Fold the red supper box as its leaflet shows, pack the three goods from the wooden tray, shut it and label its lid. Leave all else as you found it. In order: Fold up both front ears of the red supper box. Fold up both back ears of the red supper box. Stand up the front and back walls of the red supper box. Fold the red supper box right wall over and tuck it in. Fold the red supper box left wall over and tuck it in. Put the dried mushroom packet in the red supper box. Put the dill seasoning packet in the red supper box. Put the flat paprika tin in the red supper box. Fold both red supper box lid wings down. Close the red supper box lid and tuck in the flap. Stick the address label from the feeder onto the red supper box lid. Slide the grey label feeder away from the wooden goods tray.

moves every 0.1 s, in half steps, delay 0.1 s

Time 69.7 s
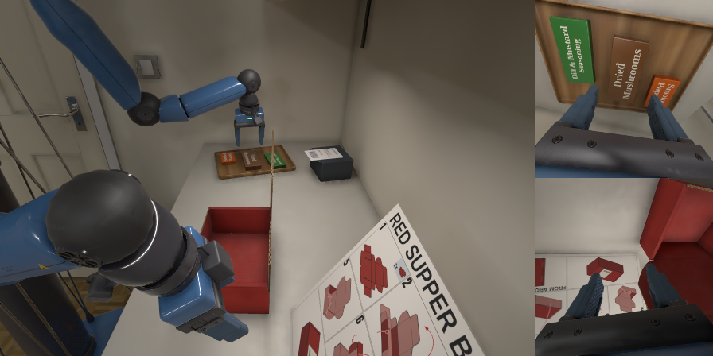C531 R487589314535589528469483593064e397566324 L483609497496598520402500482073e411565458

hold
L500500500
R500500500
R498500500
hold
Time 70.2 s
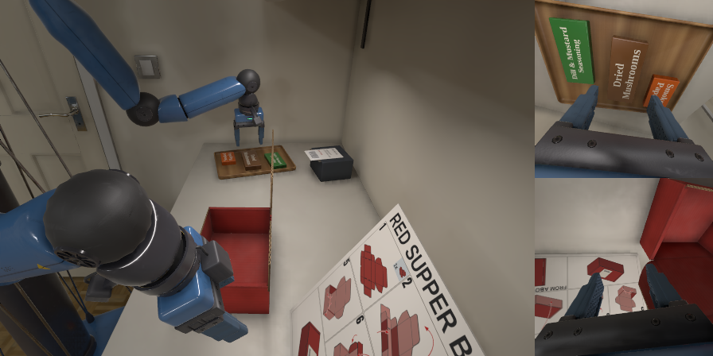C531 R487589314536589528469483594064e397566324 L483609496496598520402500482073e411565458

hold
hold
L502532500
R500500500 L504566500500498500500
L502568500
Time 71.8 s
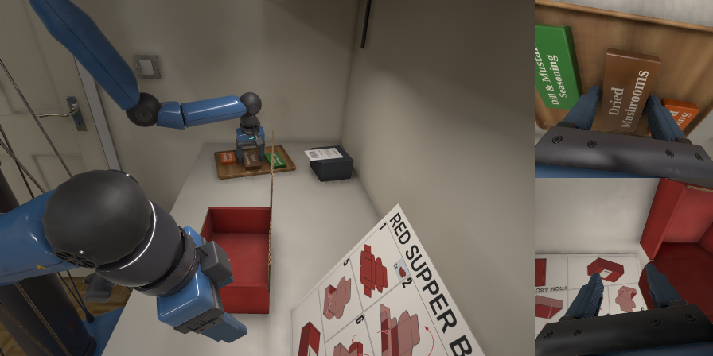C531 R487589314536589528469483594064e397566324 L484627496496598520402500482069e410565458

L500498500500500500497
hold
L500500502500500498497
hold
L498500500500500500497
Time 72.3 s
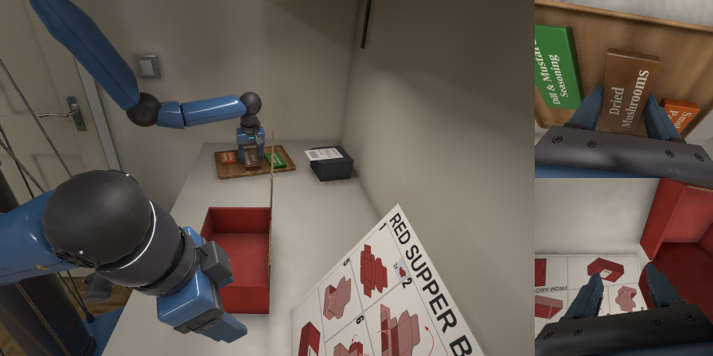C531 R487589314536589528469483594064e397566324 L484626496497598520402501482060e410565458

hold
L500500500500500500497
hold
hold
L500478500
L500442498
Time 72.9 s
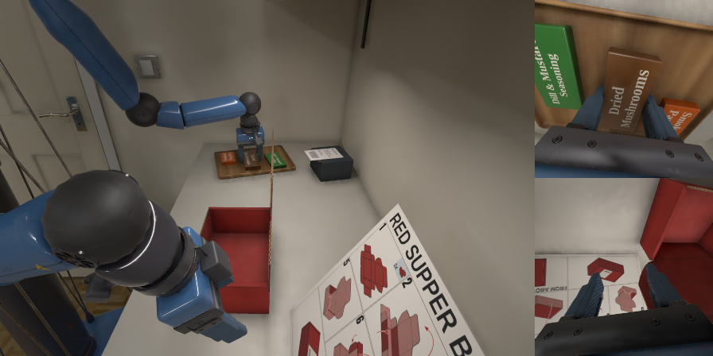C531 R487589314536589528469483594064e397566324 L483626496497598520402500482056e410565458

L494424480500506500500
L486430450500518500500
L478456422500528502500
L474488400500536502500
L472508390500540500500
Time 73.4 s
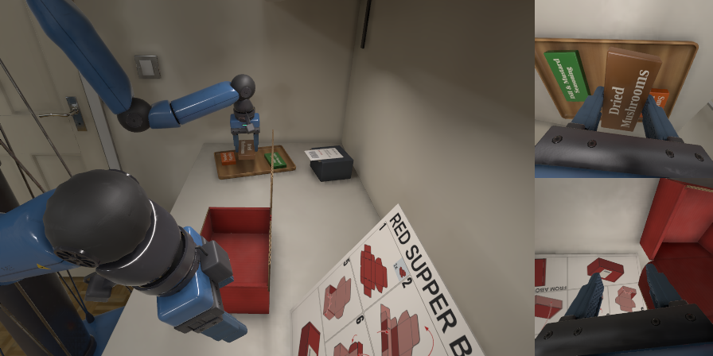C531 R487589314535589528469483594064e397566324 L480611484500598521400501497056e405567454

L472514390500540500500
L468510394500542500500
L458500400500548502500
L444476424498550502500
L430450460498550500500
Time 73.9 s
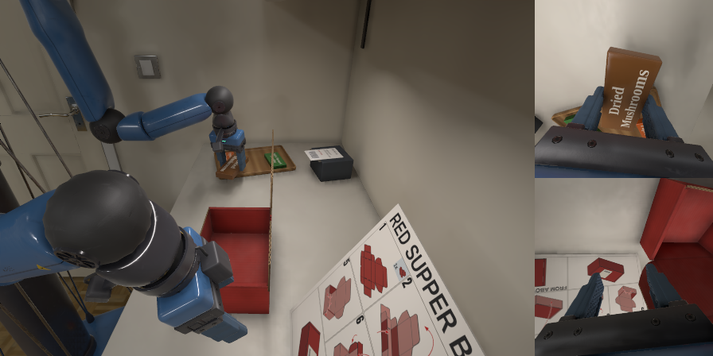C531 R487589314535589528469483594064e397566324 L470612456508598520408500538056e389572445

L442442466500550500500
L476454438500552500500
L508474410500548502500
L528488396500544502500
L538496390500542502500
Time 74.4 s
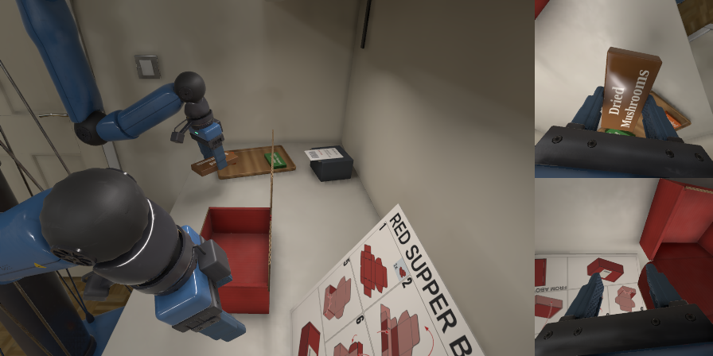C531 R486589314536589528469483594064e397566324 L463600438516598514434500575056e380573444

L540498388498540500500
L538496388498540500500
L536496390498540500500
L536496390498540500500
L536496388500540500500
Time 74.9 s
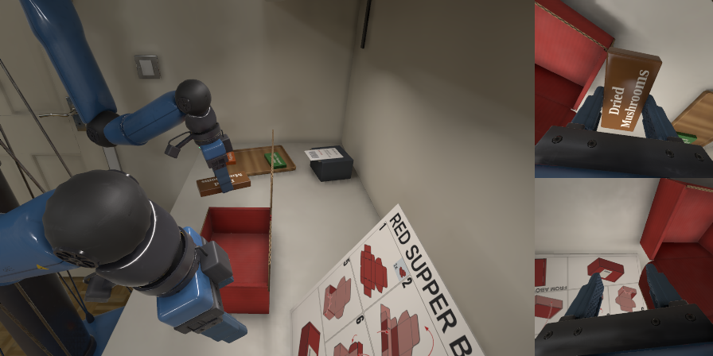C531 R486589314536589528469483594064e397566324 L473600408520598507468500595056e392571437

L538496390500540500500
L536500394498538500500
L528510414498530500500
L518524446498520500500
L508524476498510498500
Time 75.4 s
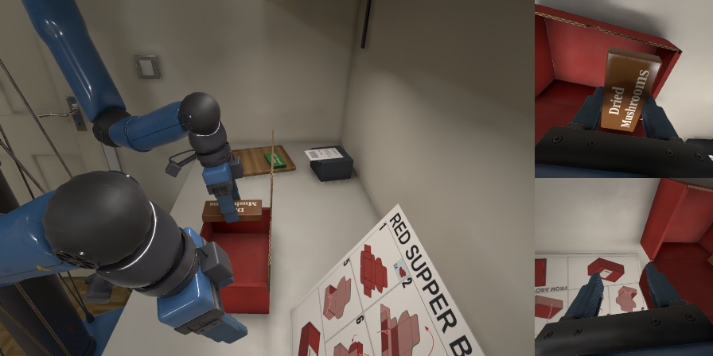C531 R487589314535589528469483594064e397566324 L481601381521598501500499600056e404566424

L502512494
hold
hold
hold
L502540498500502500500
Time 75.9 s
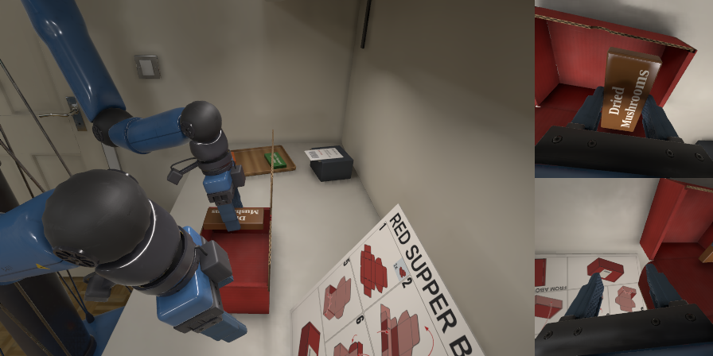C531 R486589314536589528469483594064e397566324 L482604379522598499503500600056e405565424

L502578498
L500590502
L498580502
L498562500
L500540500
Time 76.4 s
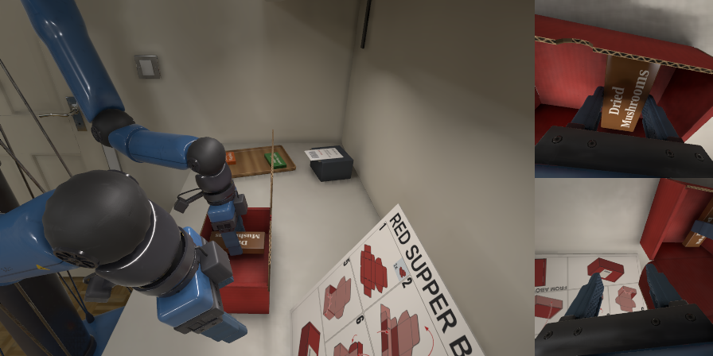C531 R487589314536589528469483594064e397566324 L482623379521598499503500600056e403566425

L500520500
hold
hold
L500500500500500500514
hold
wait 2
